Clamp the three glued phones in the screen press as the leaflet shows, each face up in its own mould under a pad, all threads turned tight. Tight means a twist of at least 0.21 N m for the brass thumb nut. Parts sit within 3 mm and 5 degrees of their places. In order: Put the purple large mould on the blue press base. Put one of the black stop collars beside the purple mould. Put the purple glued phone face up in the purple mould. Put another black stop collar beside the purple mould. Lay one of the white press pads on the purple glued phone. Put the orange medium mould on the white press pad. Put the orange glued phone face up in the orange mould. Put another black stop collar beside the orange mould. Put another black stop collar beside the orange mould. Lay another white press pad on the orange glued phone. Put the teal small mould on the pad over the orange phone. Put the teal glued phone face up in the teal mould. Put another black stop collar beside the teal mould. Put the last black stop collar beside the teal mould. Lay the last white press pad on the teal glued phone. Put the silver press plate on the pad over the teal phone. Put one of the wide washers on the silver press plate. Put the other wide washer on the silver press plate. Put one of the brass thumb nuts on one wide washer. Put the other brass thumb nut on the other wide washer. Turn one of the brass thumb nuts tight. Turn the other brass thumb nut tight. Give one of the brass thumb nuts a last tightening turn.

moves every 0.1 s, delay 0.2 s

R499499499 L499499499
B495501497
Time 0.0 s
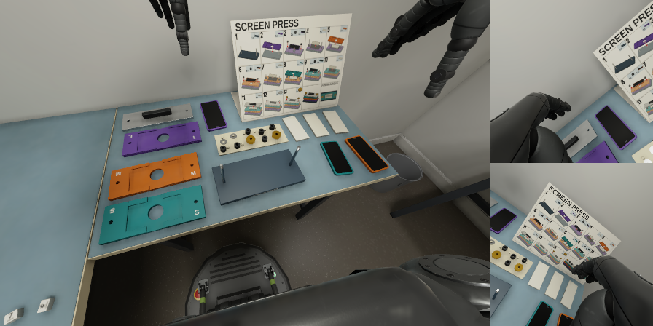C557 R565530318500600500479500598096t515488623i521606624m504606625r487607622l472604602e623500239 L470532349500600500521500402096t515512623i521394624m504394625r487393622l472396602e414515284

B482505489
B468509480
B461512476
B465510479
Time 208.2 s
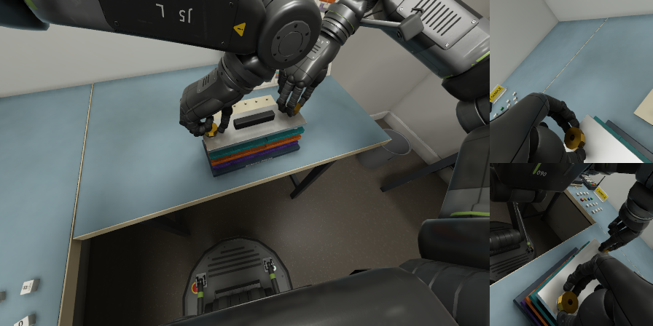C561 R533565329499600500432499427027t516525624i524567625m506567625r490540566l479539559e602536302 L484566310500600500598500519027t515474624i524432625m506432626r490460566l479461560e441503283

Ri499500500m500499500 Lt501497499i499500500m500503499
Rt500507499i499497499m500497498r500500499l500500499 Lt501489498i499503499m500506499r500500498l500500498
R500500500500514500500t501515497i499492498m500494497r500500497l500500497 L500500499500514500500t501487497i499505498m500507498r500500497
R500499499500536500500t502521495i499490497m500491496 L500500499500535500500t501487497i499506498l501500497e491491494
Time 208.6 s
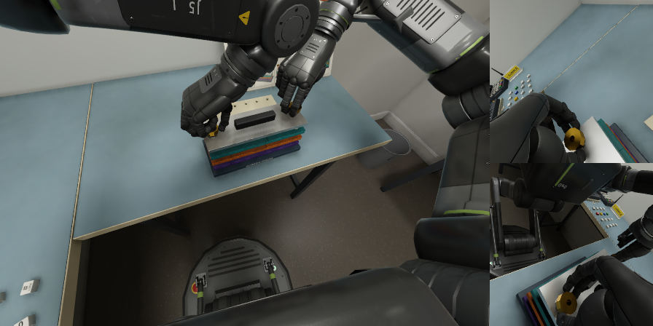C561 R533565329500600500437500423027t515523624i524567625m506564626r490540566l479539560e602536303 L484566310500600500597500525027t515475624i524434626m506432625r490460566l479461560e442504283

R500499499500554500500t502516496i499492498m500492497r500500497 L500499499500554499500t501486496i499507498m499508497r500500497e488474482
R500499498500562500500t503517496i499492498m500491497r500500497l501501498 L499499499500562499500r500500497l501499497e479471478
R500499499500563500500t504517495i499491498m500490496l501501498 L499499499500563500500t501487497r500500497
R500498499501562500500r500500497l501501498 L499499499500561500500t501486497r500500497l500500498
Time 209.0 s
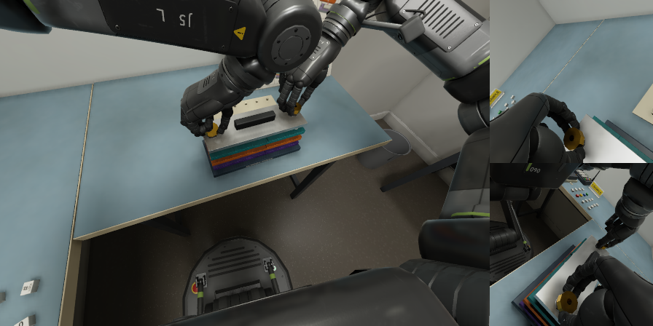C561 R533565329500600500413500450023t514526624i524565625m506564625r490540563l479540557e609536297 L484566310500600500599500490024t515473624i524434625m506434625r490460563l479461557e439500281

R499499498501559500500r500500497l500500498e521492473 L499500499500559500500t500483495i499509498m500509497r500500497l500500498
R499499498501558501500 L499499499500557499500t500481495l500500498
R499498498501556501500r500501497l500500498 L499499499500555500500t500486496i499506498m501506498r500499498l500499498
R499498498500555501500 L499500499500554500500t500484496i499507498m501507498l500499498
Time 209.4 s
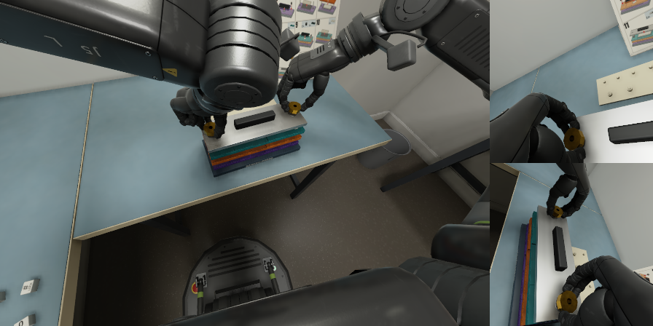C561 R533565329501600500403501526023t514527624i524565625m507564625r490540560l479541554e620535286 L484566310500600500562500422023t516473624i524435625m505435625r490460559l479460554e426496275

R498498498500555500500 L499500499500555500500t500482495m500508497r500499499
R498498498500556500500t505517495r500501499l500501499 L499500499500555499500t500480494i499508498m500509497r499499499l500499499
R498498498501557500500e471475526 L499500499500556499500l500499499
R498498498501556500500 L499500499500555499500r499499499
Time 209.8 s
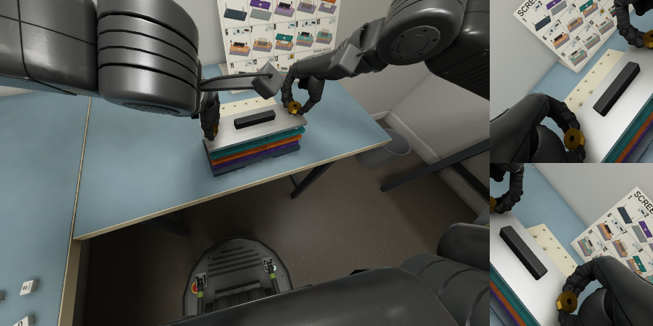C561 R533565329500600499444501583023t514527624i524565625m507564625r490541557l479541552e620531284 L485566310500600500496500400024t515473624i524435625m506435625r491459557l479459552e406504271

R497498498501553500500m499490496r500501499 L499500499500553500500i498508498r500498499
R497498498500546500500t503511497i499494498m499493497 L499499499500545499500t500487497i499505499m500506498r500499500
Rt501503500i500498500m500498500r499500500 Lt500497500i500501500m500502500r500501500
R498498498500502499500t500499500i500501500m501501500r500499501 L499500499500502499500t500501500i500499500m500499500
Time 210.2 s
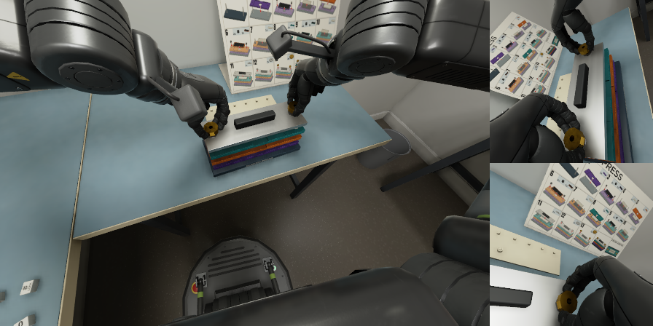C561 R533566329500600500511501599023t514527624i524565625m507564625r490542557l478542551e609523294 L485566310500600500433500426023t515473624i524435625m506435625r490458556l478458551e393517268

R498498498500475499500t501499500i500502500m501501500e519506487 L500500499500477501500t499501500i500499500m500498500
R498499498500457500500t501498500i500502500m500502500 L500500498500460501500t499502500i500498500m500498500e513476501
R499499498500445500500t501497500i500502500 L500499498500449501500t500502500i500498500m500497500
R500499498500441500500t500496500i500503500m500503499 L500499499500445500500t500503500i500497500m500497500
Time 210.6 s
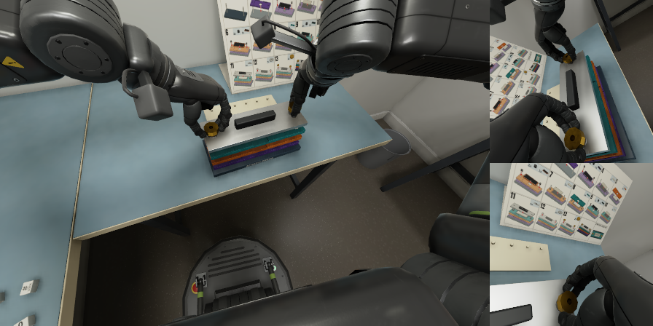C561 R533566329501600499515501599027t514525624i524567626m507567626r490541557l478542551e610523294 L485566310500600500429500430027t515475624i524433625m506433625r490459556l478458551e393517268

R500499499501441500500t500498500e530522472 L500498500501444500500
R500499500501443500500t500500499 L499498500501445500500t500501500m500498500r500500502l501502502
R500499500501443501500t500501500i500502500m500502500r500500502l500499501 L499499499501446501500i500499500r500501506l501503503
R499499499500444500500t501500500r500499504l500500503 L499499499500447501500i499499500r500500505l501502506e553478514
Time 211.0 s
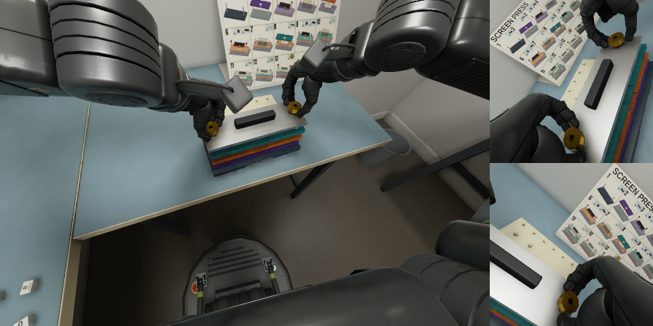C561 R533565329501600499453501588033t514522624i524570626m507570625r490541557l478542551e619530286 L485566310501600499481500402033t515478625i524430625m506430625r490459556l478458551e401508271

R499499499500442500500i499501500l500499504 L499499499500446501500r500500503
R499499499500441500500t501500501r500501504 L499499499500444500500r500500502l500500503
R499499499500439500500r500501504l501497504e478503527 L499499498500443500500r500500502l500500502e552488507
R499499499500438500500r500500504l501498503 L500499498500442500500r500500502l500500502e551486502
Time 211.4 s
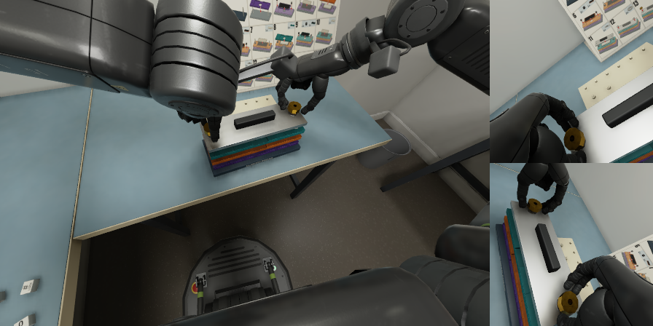C561 R533565329501600500406501535034t515522624i524572626m507571625r490540561l478541554e621534285 L484566310500600500548500412034t515478625i524429625m506429625r490459562l479461556e420500276

R499499498500437500500t500505500i500494500m500495500r500499503l501499504 L500498499500442501500t500494500i500505500m500505500r500500503l500500502
R499499498500438500500t500506500 L500498499500442500500e527521518
R499499499500450500500i500494500m500495500 L499499499500454500500t500494500i500505500m500505500e512530521
R498499500500470500500t499500500i500494500m500495500 L499500499500473500500t500495500i500501500m500501500
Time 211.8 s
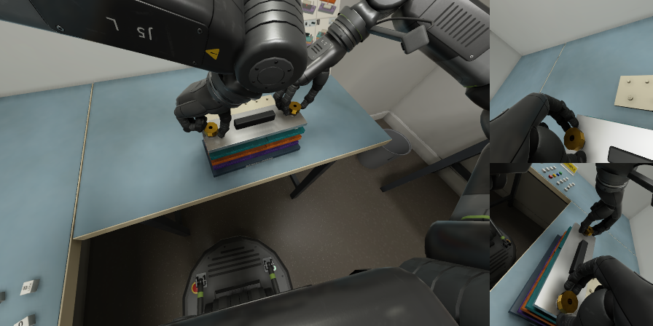C561 R533565329500600500409500458032t515523625i524571626m507571625r490540565l479538558e611535296 L484566310500600500595500468032t515477625i523430625m506430625r490460564l478461559e437496278

R498499499500502500500t499500499i500497500m499500500 L499499499500502500500t502493498i500503499m500503499
R500499498501532499500t500509498i499495499m499498499l500500499e524499482 L500499498501530500500t504485495i499506498m500506497r500500497l501500498e495481488
R501499498501553499500t502518495i499493497m499495497r500500497l500500497 L499500498500550500500t504479493i499510497m499510496e487472480
R500498499501561500500t504524493i498491496m500491496l501500497 L498499499500558500500r500500497l501499497
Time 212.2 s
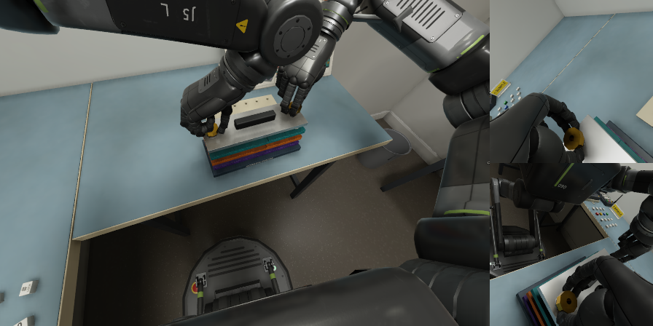C561 R533565329500600499435499424026t515524625i524565626m507565626r490540566l479539560e602536302 L485566310500600500600500507025t513473625i524433625m506432626r490460566l478461559e441503282

R499498499500563501500t505522494i498490497m500492497r500500497 L498499500500559500500r500500497e464490486
R498498499500562501500i498489497r500500497l501501497 L498499500500558499500m500508497l501500498
R498497498501561500500m500492497 L499499500500556499500r500500497l500500498
R498498498501558500500t505520494r500500497e514491480 L499499500500554499500
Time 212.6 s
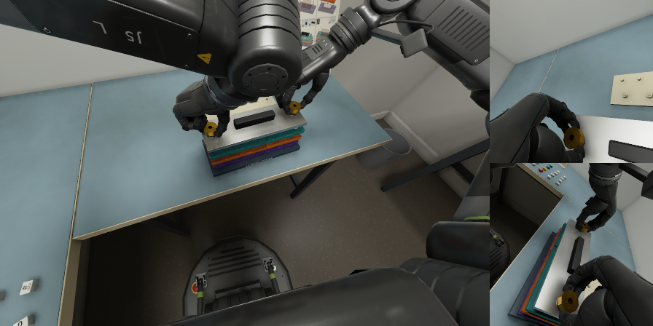C561 R533566329500600500401500485023t513527624i524565625m506565625r490540563l479539557e615535291 L484566310500600500582500443023t515472624i524434625m506435625r490460562l479460556e432495277

R498498498501556501500r500500497l500500498 L499499500500552500500t501480494m500507498r500499497l500500498
R498497498501555501500 L499499500501552500500e450521488
R498497498501555501500t506520494r499501497l500500498 L499499500500552499500r500499498l500499498
R498497499501556500500 L499499500500552499500
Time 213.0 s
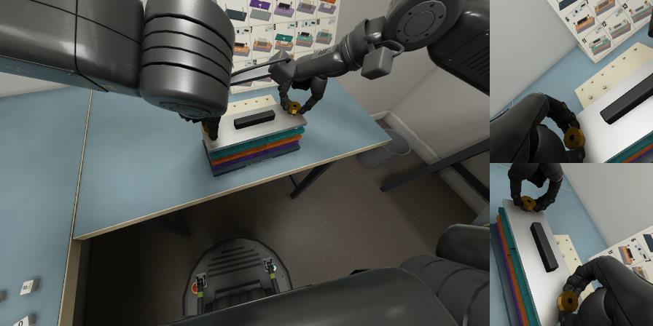C561 R533566329501600500418501557023t514527624i523565626m506565625r491540560l479540554e622533283 L484566310500600499525499403023t515472624i524434625m506435625r490460559l479460554e414499273

R497497499501557500500t506519494e472476526 L499499500500552499500t501481495r500499499e461531489
R497497499501556500500t502509498i499495499m500496499r501500500 L500499499500552499500t500491498i499504499m500503499
R497497499501555500500t499500500i500501500m500501500r501499501l500500501 L500499500500551499500t500501500i500499500m500499500r500500501l500501501
R498497499501548500500t500499500m500501500e460477527 L500499500500545498500r500501501
